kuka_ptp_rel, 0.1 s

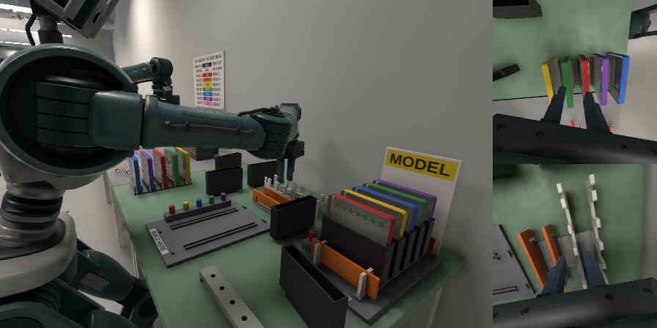R joints 81 11 -77 56 -104 94 -47, 586 -79 85, 0 0 -100, 100 0 0, 28. L joints 124 71 -103 133 -68 97 -46, 304 260 221, -1 0 -100, -95 31 1, 30. Torso joints 348. Base. Camera 54 -651 358, 53 80 -28, 84 -55 1

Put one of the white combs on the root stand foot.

R: PTP_REL {A1 -1.07, A2 -0.17, A3 -0.51, A4 -0.50, A5 -0.45, A6 -1.30, A7 -0.24}
